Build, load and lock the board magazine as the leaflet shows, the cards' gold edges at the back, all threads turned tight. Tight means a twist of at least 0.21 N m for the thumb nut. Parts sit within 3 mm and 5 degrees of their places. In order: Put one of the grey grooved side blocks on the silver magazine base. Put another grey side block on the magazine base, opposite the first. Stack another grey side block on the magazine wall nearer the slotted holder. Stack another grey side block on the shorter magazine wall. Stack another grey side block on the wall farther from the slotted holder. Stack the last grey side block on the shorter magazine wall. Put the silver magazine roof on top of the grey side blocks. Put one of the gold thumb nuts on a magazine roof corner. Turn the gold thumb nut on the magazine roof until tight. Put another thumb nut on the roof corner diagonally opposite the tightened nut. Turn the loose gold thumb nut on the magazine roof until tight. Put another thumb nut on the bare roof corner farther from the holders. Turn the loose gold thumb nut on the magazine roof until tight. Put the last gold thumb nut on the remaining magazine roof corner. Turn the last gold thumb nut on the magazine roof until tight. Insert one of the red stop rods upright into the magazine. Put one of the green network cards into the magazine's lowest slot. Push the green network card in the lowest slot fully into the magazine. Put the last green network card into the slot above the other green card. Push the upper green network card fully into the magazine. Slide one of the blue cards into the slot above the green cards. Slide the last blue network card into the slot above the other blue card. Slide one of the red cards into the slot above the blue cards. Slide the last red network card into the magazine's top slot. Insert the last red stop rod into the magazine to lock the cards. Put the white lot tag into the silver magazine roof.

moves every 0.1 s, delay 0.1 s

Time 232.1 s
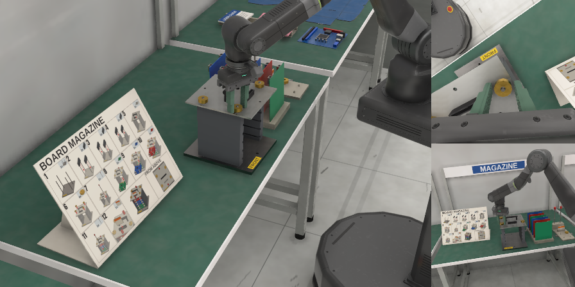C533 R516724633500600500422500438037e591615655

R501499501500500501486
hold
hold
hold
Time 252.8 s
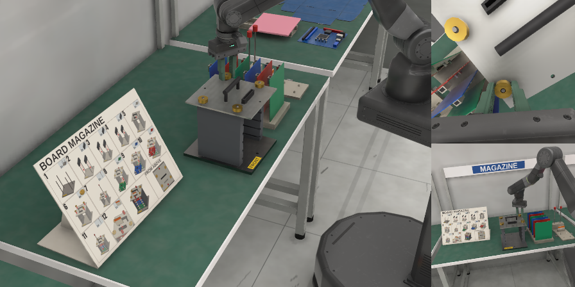C533 R510724681500600500411500455027e586613677

R501498501500559500500
R501498501501555501500
R501498501501534500500
R501498501500511500500
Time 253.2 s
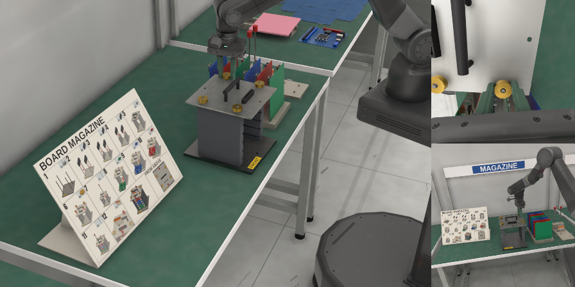C533 R510724681500600500408500540027e586613677

hold
hold
R501498501500500500510
R501498501500496500500
R501498501500476501500
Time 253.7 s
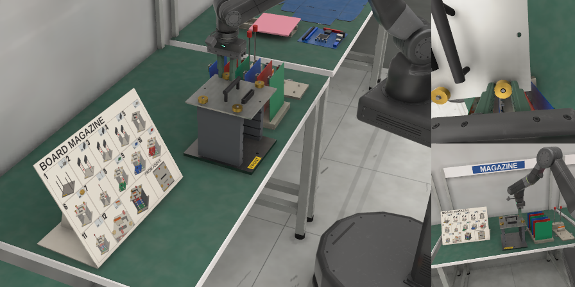C533 R510724681500600500413500548027e586613677

R501498501500455501500
R501499501500445500500
R502500500500444500500
R502499500500444500500
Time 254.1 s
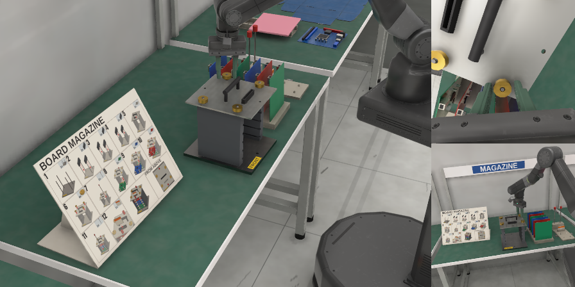C533 R509724682500600500401500483037e586613677

R502499500501444500500
R501499500501444500500
R501499500500444500500
R501499500500444500500
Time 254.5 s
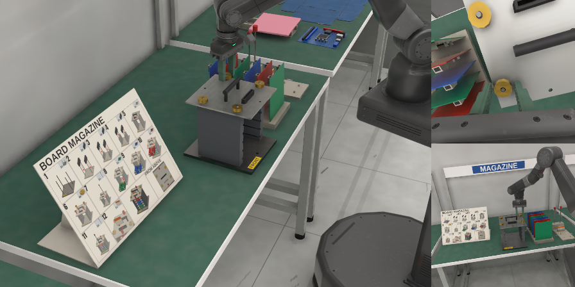C533 R509724681500600500448500415037e586613677

R502499500500444500500
R502499500500444500500
R501499500500444500500
R501499500500444500500
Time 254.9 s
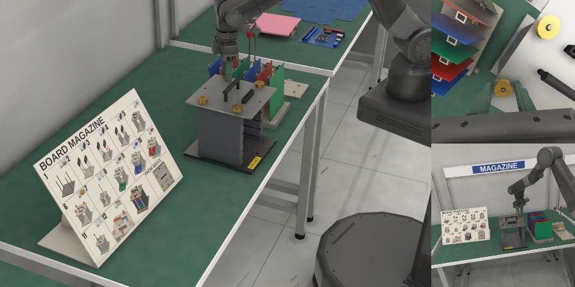C533 R510724681500600500531500405037e586613677

R501499500500444500500
R501499501500444500500
R501499501500444501500
R501499500500444501500
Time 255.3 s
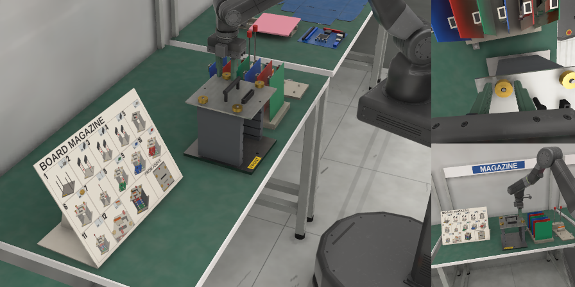C533 R509724682500600500592500461037e586613677

R502499500501444500500
R502499500501444500500
R501499500500445500500
R501499500500445500500
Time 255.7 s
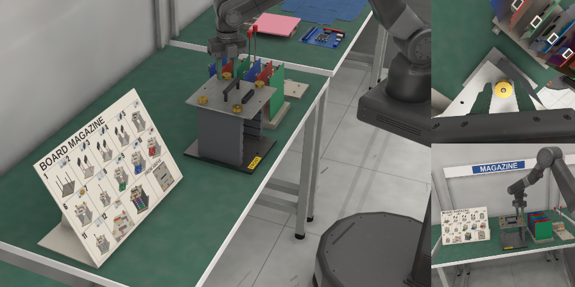C533 R509724681500600500590500544037e586613677

R502499500500448500486
R502499500500468500500
R501499500500493501500
R501499500500523501500
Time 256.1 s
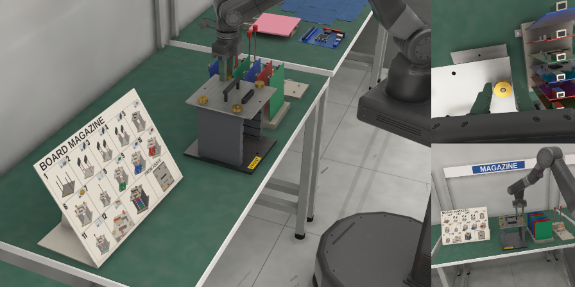C533 R510724681500600500550500587037e586613677

R502499500499547500500
R501499500499557500500
R501499500500559500500
R501499500500559500494
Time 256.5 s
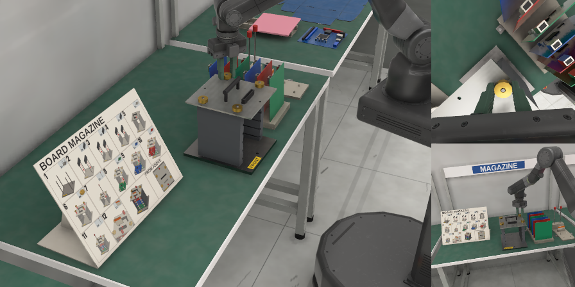C533 R510724682500600500594500534029e586613677

R501499500500558500500
R501499500500558500500
R501499500500559500500
R500499500500559500500
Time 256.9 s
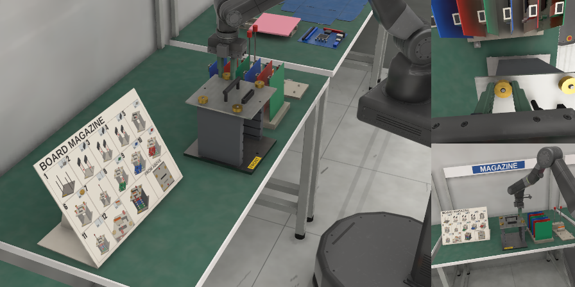C533 R510724682500600500586500448028e586613677

R500499500500559501500
R500499500500559501500
R500499500499559501500
R500499500499559501500
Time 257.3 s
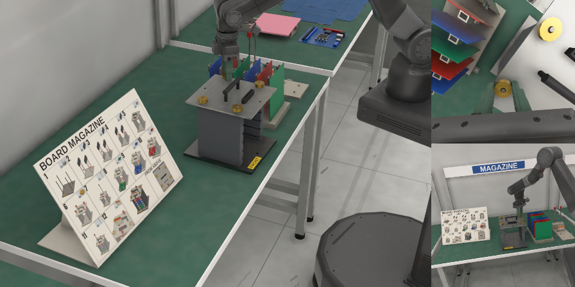C533 R510724681500600500512500401028e586613677

R501499500500559500500
R502499500500559500500
R501499500500559500500
R501499500500558500500
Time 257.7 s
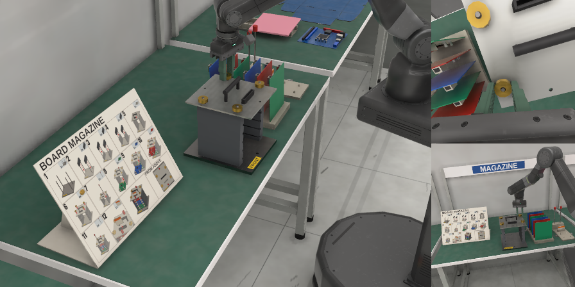C533 R509724682500600500430500429027e586613677

R501499500500558500500
R501498500499559500500
R501498500499559500500
R501498500500559500500
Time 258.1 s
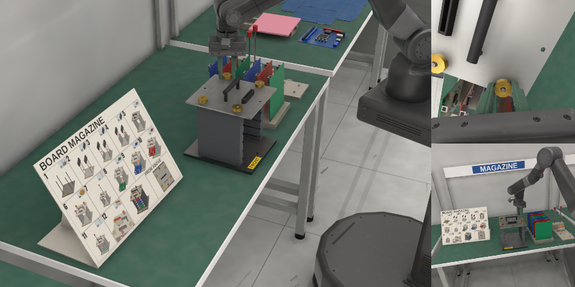C533 R510724682500600500401500510027e586613677

R501498500500555501500
R500498500500534501500
hold
R500498500500502500500
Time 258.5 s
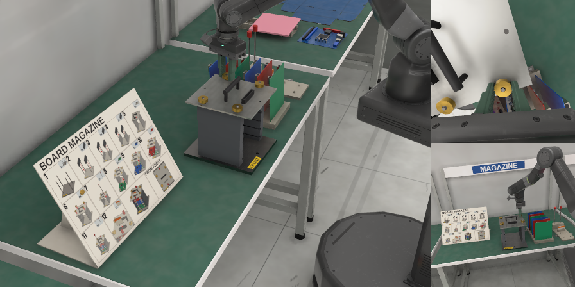C533 R510724682500600500426500567027e586613677

hold
hold
R500498500500499501510
R500498500500495501500
R500498500500475501500
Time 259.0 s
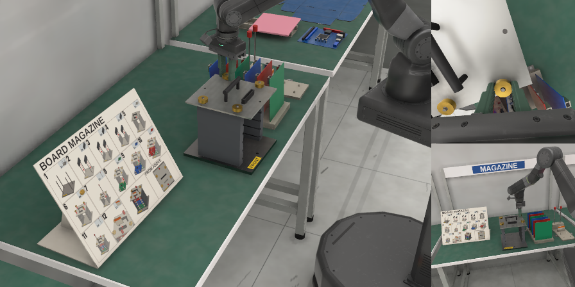C533 R510724682500600500427500568027e586613677

R500498500500455501500
R502499500500446500500
R502499500500444500500
R501499500500444500500
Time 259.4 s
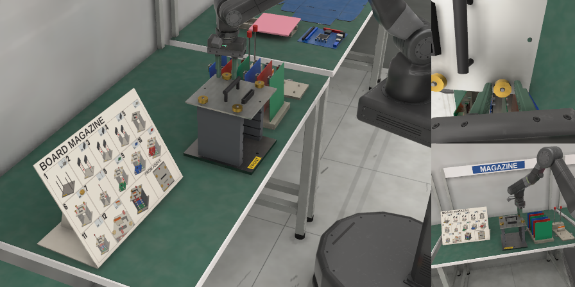C533 R509724681500600500402500518037e586613677

R501499500500444500500
R502500501500444500500
R502499501500444500500
R501499500500444500500
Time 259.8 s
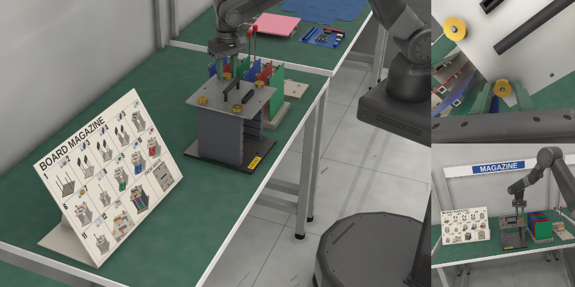C533 R509724681500600500422500437037e586613677

R501499500500444500500
R501499500500444500500
R501499500500444501500
R502499500500444501500
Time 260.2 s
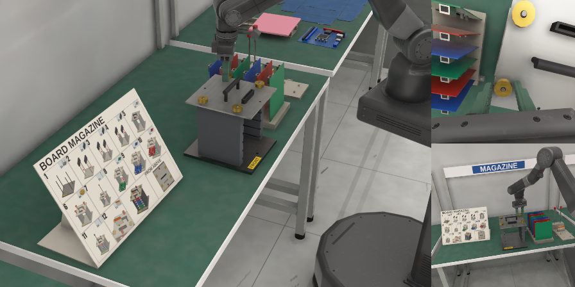C533 R509724681500600500497500400037e586613677

R502499500501444500500
R501499500501444500500
R501499500500444500500
R502499501500444500500
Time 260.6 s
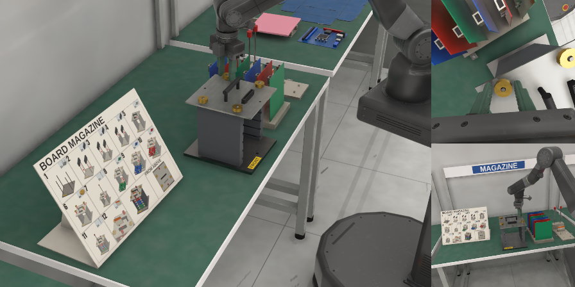C533 R509724681500600500574500432037e586613677

R502499501500445500500
R501499500500445500500
R501499500500444500500
R501499500500444501500
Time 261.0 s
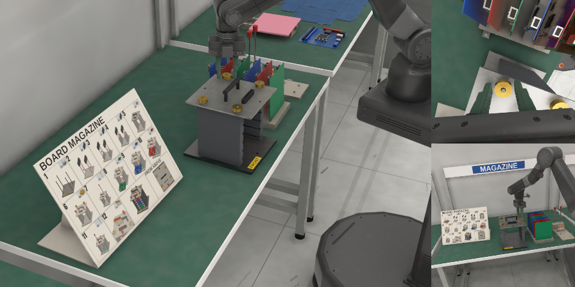C533 R510724682500600500599500511037e586613677

R501499500500448501486
R502499500500468500500
R502499500500493500500
R501499500500523500500
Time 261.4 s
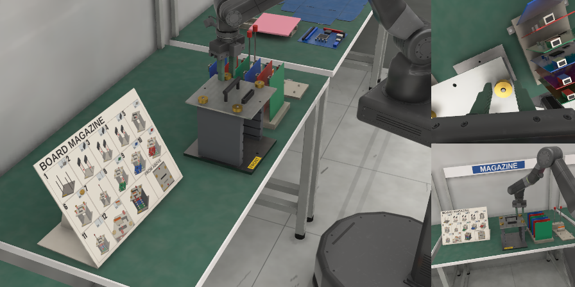C533 R510724681500600500569500572037e586613677

R501499500500547500500
R501499500500557500500
R501499500500559500500
R501499500500559500494
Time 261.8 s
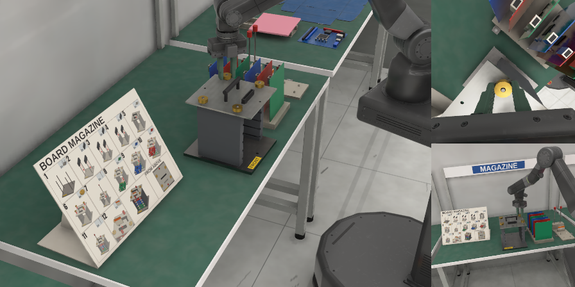C533 R510724681500600500597500523028e586613677

R501499500500559501500
R501499500500559501500
R501499500500559500500
R501499500500558500500
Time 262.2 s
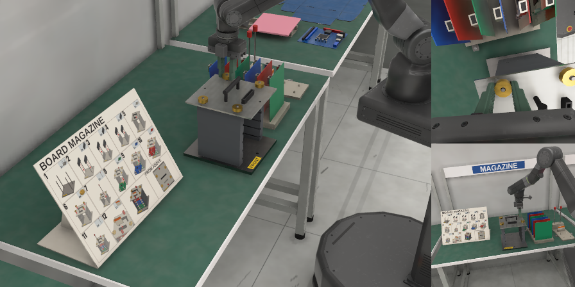C533 R510724681500600500578500438027e586613677

R501499500500558501500
R501499500500559501500
R501499500500559500500
R501499500500559500500
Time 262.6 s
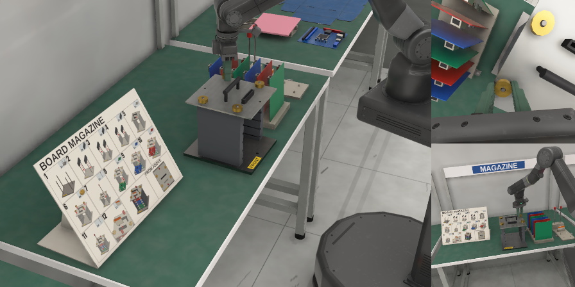C533 R510724681500600500500500400027e586613677

R501499500500559500500
R501499500500559500500
R501499500500559501500
R501499500500559501500
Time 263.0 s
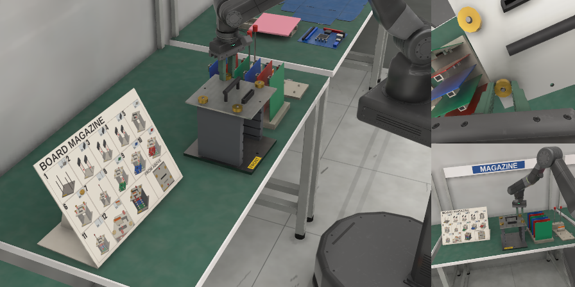C533 R510724681500600500422500438027e586613677

R501499500500559500500
R501499500500559500500
R501498500500558501500
R501498500500558501500
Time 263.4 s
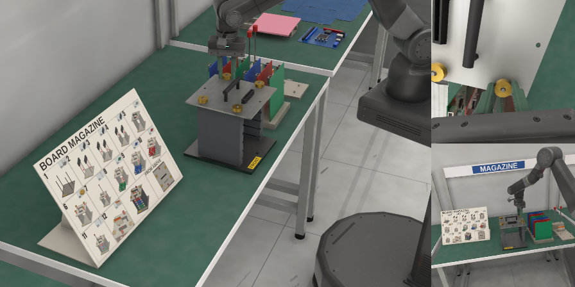C533 R510724681500600500403500523027e586613677

R501498500500555501500
R501498500500534501500
R501498500500512501500
hold
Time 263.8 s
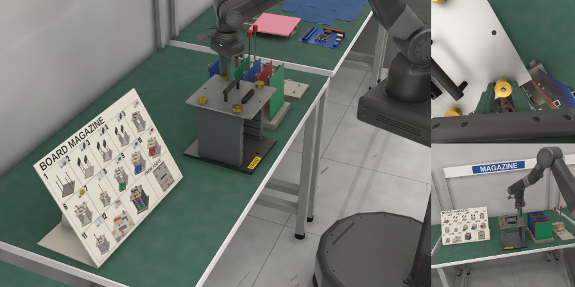C533 R510724681500600500443500582027e586613677

hold
R501498500500499500510
R501498500500495500500
R501498500500476501500
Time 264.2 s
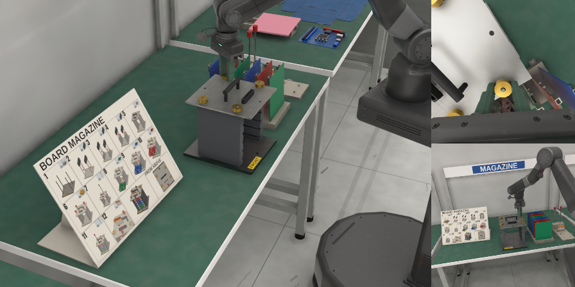C533 R510724681500600500443500582027e586613677

R501498500500456501500
R501498500500446500500
R501500501500444500500
R501500501500444500500
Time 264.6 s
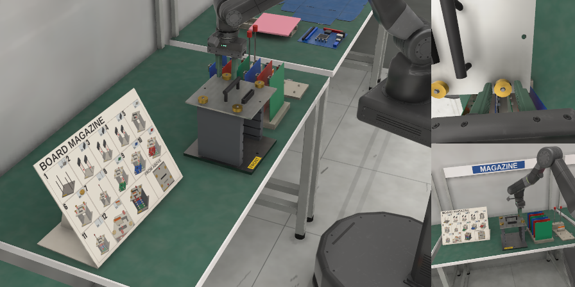C533 R509724681500600500405500530037e586613677

R502499500500444500500
R502499500500444500500
R502499500500444500500
R501499500500444500500
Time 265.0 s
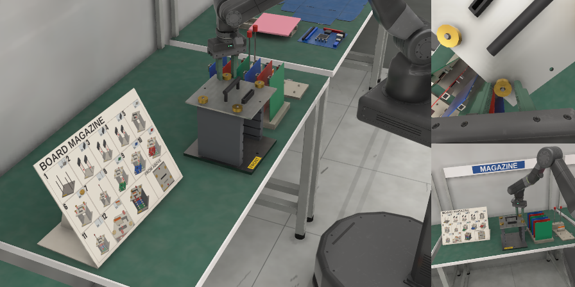C533 R509724681500600500415500447037e586613677

R501499500500444500500
R501499500500445500500
R502499500500445500500
R502499501500444500500
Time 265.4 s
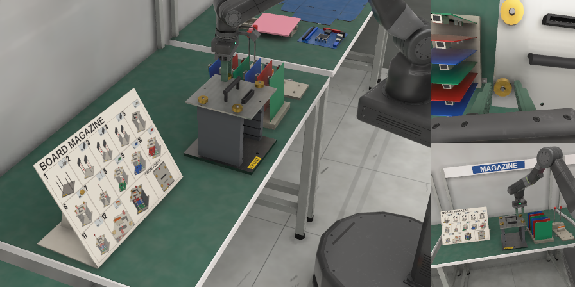C533 R509724681500600500484500401037e586613677

R501499501500444500500
R501499500500444501500
R501499500500444501500
R502499500501444500500
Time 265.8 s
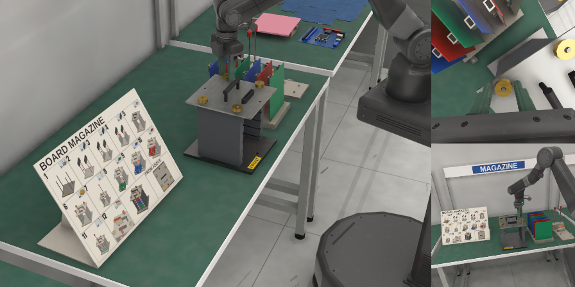C533 R509724681500600500564500423037e586613677

R502499500501444500500
R501499500500444500500
R501499500500444500500
R501499500500444500500
